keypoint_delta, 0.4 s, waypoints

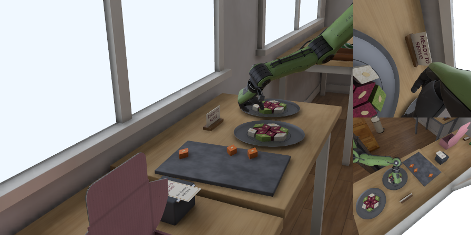R 299 531 1528, 49 73 48, -84 24 49, 32, tips 15 14 125, 15 79 126, 6 43 74, -10 40 66. Base. Camera 622, -2 34 94, 100 5 0

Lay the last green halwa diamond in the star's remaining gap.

R490450526506482520499481525t500498500i500501500m500500500r500500500 B500500500
